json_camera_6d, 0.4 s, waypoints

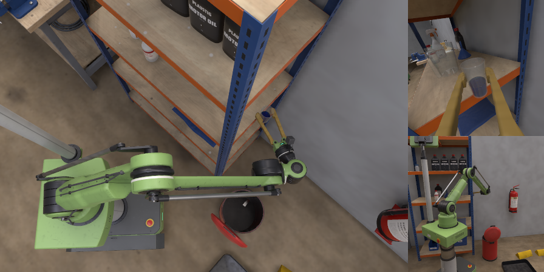R 246 -86 1263, -33 -85 42, 94 -32 9, 46. Camera 2213, -1 -27 -96
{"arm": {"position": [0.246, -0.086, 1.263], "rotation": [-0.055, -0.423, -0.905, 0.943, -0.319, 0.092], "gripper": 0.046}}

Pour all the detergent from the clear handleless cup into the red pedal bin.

{"arm": {"position": [0.246, 0.012, 1.277], "rotation": [-0.043, -0.454, -0.890, 0.970, -0.232, 0.072], "gripper": 0.042}}
